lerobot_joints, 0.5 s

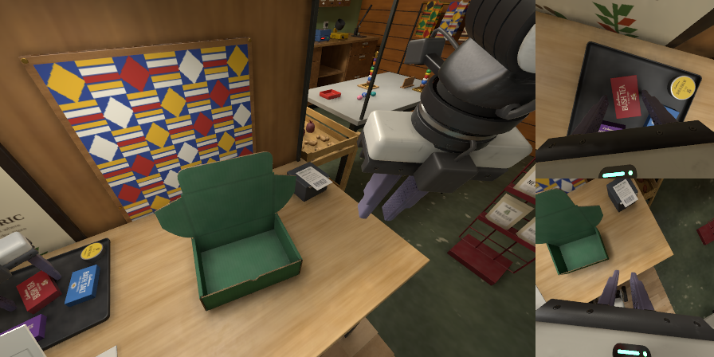R joints 122 59 -88 135 -72 100 -85, 336 -232 1110, 24 -8 -97, -32 -95 -1, 26. L joints 85 63 -109 76 -93 62 -123, 504 496 811, 10 9 -99, 66 -75 0, 78. Torso joints 384. Base. Camera 153 -19 1363, 75 -17 -64, -22 -98 0
{"right_j1.pos": 122.0, "right_j2.pos": 59.4, "right_j3.pos": -87.5, "right_j4.pos": 134.9, "right_j5.pos": -71.9, "right_j6.pos": 100.4, "right_j7.pos": -85.3, "right_grip.pos": 21, "left_j1.pos": 84.6, "left_j2.pos": 63.3, "left_j3.pos": -109.2, "left_j4.pos": 75.7, "left_j5.pos": -93.4, "left_j6.pos": 61.6, "left_j7.pos": -123.4, "left_grip.pos": 61, "t1.pos": 384.4, "forward.pos": 0.0, "left.pos": 0.0, "turn_left.pos": 0.0}

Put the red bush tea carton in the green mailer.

{"right_j1.pos": 122.1, "right_j2.pos": 59.4, "right_j3.pos": -87.4, "right_j4.pos": 134.7, "right_j5.pos": -71.7, "right_j6.pos": 100.5, "right_j7.pos": -85.3, "right_grip.pos": 21, "left_j1.pos": 84.1, "left_j2.pos": 62.7, "left_j3.pos": -110.4, "left_j4.pos": 74.8, "left_j5.pos": -92.9, "left_j6.pos": 60.0, "left_j7.pos": -123.5, "left_grip.pos": 58, "t1.pos": 383.1, "forward.pos": -0.1, "left.pos": 0.0, "turn_left.pos": 0.0}
